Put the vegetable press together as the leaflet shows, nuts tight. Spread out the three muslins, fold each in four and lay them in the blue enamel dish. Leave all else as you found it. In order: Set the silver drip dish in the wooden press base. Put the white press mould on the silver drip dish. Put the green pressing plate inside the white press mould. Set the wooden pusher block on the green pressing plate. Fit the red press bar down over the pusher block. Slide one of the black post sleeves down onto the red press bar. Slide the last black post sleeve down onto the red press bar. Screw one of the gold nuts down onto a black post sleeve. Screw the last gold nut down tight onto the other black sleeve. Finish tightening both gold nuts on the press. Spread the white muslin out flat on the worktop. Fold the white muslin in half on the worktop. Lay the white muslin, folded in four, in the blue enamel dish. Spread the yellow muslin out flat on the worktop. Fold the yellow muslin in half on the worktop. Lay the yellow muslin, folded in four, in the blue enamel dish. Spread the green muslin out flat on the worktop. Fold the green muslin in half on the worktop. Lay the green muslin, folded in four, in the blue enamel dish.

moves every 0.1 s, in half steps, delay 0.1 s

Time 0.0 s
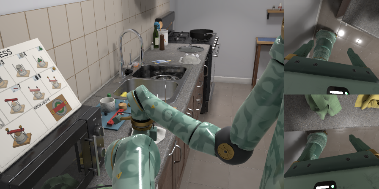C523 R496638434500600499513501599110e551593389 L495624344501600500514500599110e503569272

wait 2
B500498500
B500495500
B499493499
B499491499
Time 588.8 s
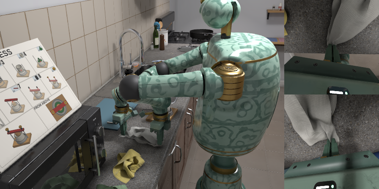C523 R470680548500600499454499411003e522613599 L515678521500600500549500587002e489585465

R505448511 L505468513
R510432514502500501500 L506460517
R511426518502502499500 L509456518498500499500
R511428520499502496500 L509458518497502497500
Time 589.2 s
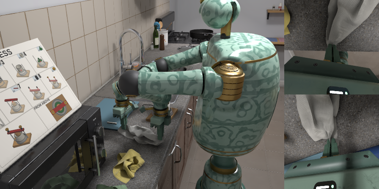C523 R472671550500600500454500411003e521608604 L516672524500600500549500587002e489580467

R512428522497504495500 L507458521
R514428521496504493500 L507458521499502496500
R514428521496504491500 L508458523497504495500
R514428523496506491500 L508458523
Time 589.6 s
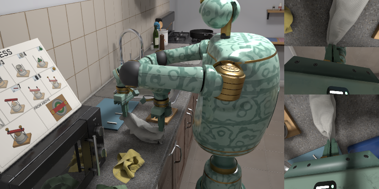C523 R474656555502600498452500413003e521599610 L517663528502600499550500586002e490573471

R515428525496506493500 L508458523497502497500
R517430525496504493500 L508458523497502497500
R517430525496504493500 L508460523498504494500
R515432527496504493500 L509460525498504494500
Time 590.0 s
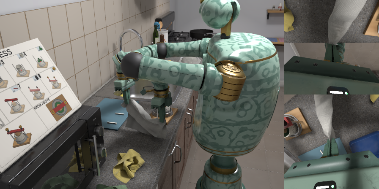C523 R477640560507600495448500414003e522589616 L519654533505600497552501585002e491567475

R516432529496504493500 L509460525497502497500
R518436530496504493500 L509462525497502497500
R517448525498504492500 L507470521
R511462518498504494500 L504478515499502498500
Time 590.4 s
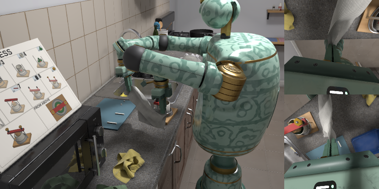C523 R481626566512599492446500416003e525580622 L521645538508600495554500584002e493562479

R504480507 L502490506
hold
R502500499
hold
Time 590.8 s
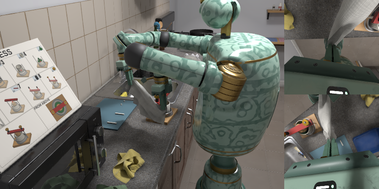C523 R482621569514599491444500417003e526577624 L521642540509599494555500583002e494561480

hold
hold
hold
hold
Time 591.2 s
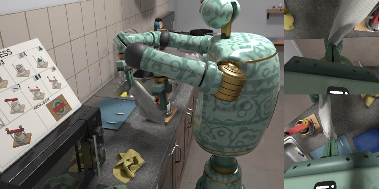C523 R482621569514599491444501417003e526577624 L521642540509599494555500583002e494561480

hold
hold
hold
hold
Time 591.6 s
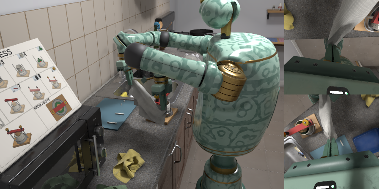C523 R482621569514599491444501417003e526577624 L521643540509599494555500583002e494561480

hold
hold
hold
R500498500
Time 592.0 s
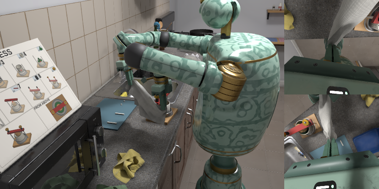C523 R482621569514599491444501417003e526577624 L521643540509599494555500583002e494561480

hold
hold
hold
hold
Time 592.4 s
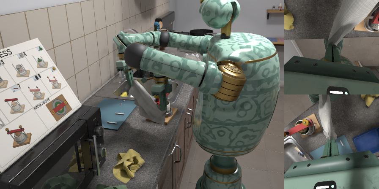C523 R482621569514599491444501417003e526576624 L521643540509599494555500583002e494561480

hold
hold
hold
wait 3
R499498502
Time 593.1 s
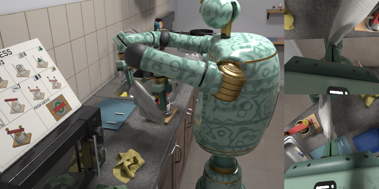C523 R482621569514599491444501417003e526576624 L521643540509599494555500583002e494561480

R497496503
R495496503
R495496503
R493494506
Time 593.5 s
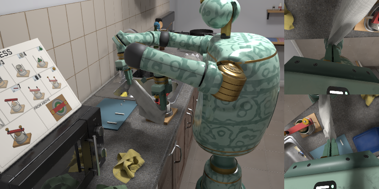C523 R481621570514599491444501417003e526576623 L521643540509599494555500583002e494561480

R493494506
R495496503
R495496503
R493494506
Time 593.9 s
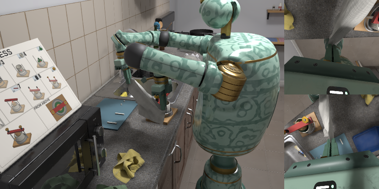C523 R479620570514599491444501417003e526576623 L521642540509599494555500583002e494561480

R493494506
R493494506
R493494506
R503500497
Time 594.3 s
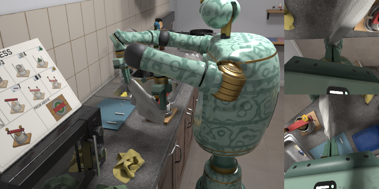C523 R478619572514599491444501417003e526575623 L521642540508599495555500583002e494561480

hold
R504500499
hold
hold
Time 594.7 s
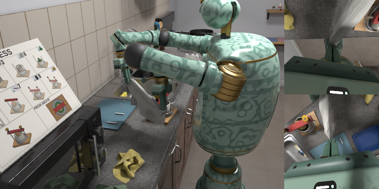C523 R478619571514599491444501417003e526575623 L521642540509599494555500583002e494561480

hold
hold
hold
hold
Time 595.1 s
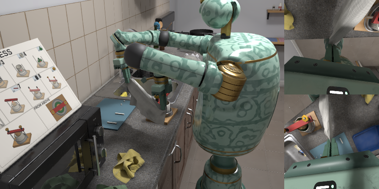C523 R478619571514599491444501417003e526575623 L521642540509599494555500583002e494561480

hold
hold
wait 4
R500500500
R500508500 L500504500
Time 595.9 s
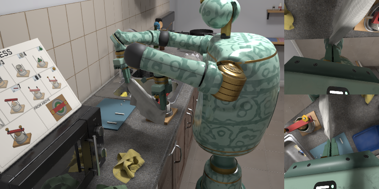C523 R478619571514599491444501417003e526575623 L521642540509599494555500583002e494561480

R499520498 L500512500
R498534499 L502520499
R496542499498498501500 L502526499
R496546499 L502528499
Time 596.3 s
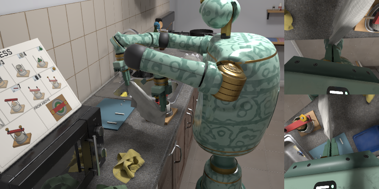C523 R478625571514599491444501417003e525580623 L521646540509599494555500583002e493563481

R495546497 L502528499
R494544491501500502500 L500526500
R490542484503498503500 L499526498
R486536477503498503500 L499526496501498502500
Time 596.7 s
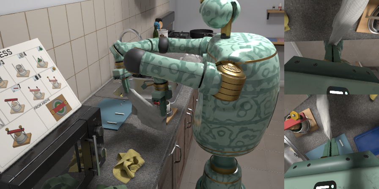C523 R476633570514599490445500417003e525585622 L521651540509599494555500583002e493566482

R482532472503498503500 L498524492501496502500
R481530468503498503500 L496522486502496501500
R481528468502498506500 L495520481502496501500
R483528467502498506500 L496518478501496502500
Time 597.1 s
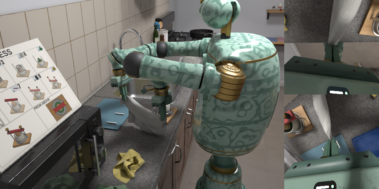C523 R473641565512599493446500416003e522590616 L520656539508600495553500585002e492570481

R483528467 L494518479501496502500
R485528467503498503500 L495518481501496502500
R485532467503498503500 L495518481501496502500
R486532469502498506500 L495518481501496502500
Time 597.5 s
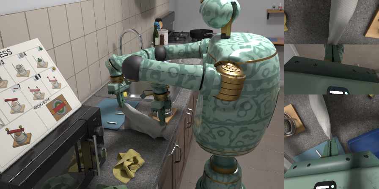C523 R469647558510599494448500415003e519594608 L519661534507600496551500586002e491572478

R486534471502498506500 L495518481501496502500
R487534472503498505500 L495520483502498501500
R486534471503498503500 L495520483502498501500
R488534470501498504500 L495520483501498504500
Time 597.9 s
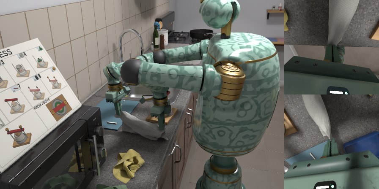C523 R466655551507600496449500414003e518598601 L518665530506600497549500587002e490574474

R488532470502498506500 L495520483501498504500
R488532470503498505500 L495520483501498502500
R488532468 L495520481501496502500
R489534466501498504500 L495520481
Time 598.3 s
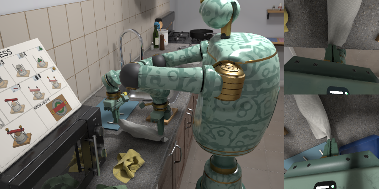C523 R463662545504600498450500413003e517602592 L517669527504600498548500588002e489577471

R489534468 L495520481501498502500
R489532468501500504500 L494520483503500503500
R489530468 L493518481
R489530466503500503500 L494518479501500504500
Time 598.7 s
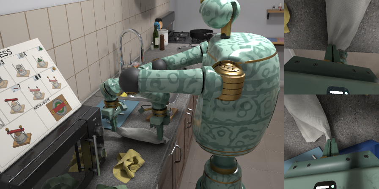C523 R460670537502600499451500413003e517605579 L515674522502600499546500589002e489580467

R489530466 L495518481
R492526471501500504500 L496514485501500502500
R495516481 L495510489
R496508491
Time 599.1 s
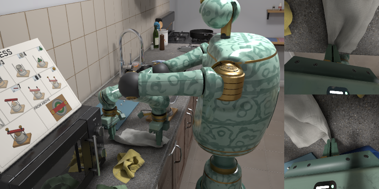C523 R458676531501600500451500413003e518606570 L514678519500600500546500589002e489582464

hold
hold
hold
R502496501500500500506 L502498499501500502510
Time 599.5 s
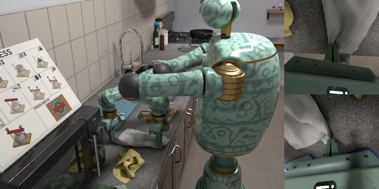C523 R458677530500600500451500413003e518606567 L514678518500600500546500589002e489583464

R502496501500500500516 L502496499501500502516
R500494500 L502494499
R500492500501500502506 L502494499500500500506
R500492500 L500494500
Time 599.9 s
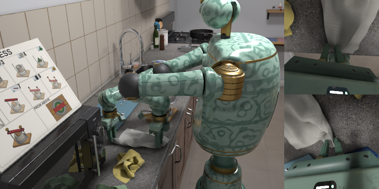C523 R458676530500600500451500413024e518606568 L514678518499600500547500588024e489582464

R503494503500500500503 L500494500
R506486509 L502490501
R510476516500498500506 L505484505502500499508
R516468529 L509476510500502500500
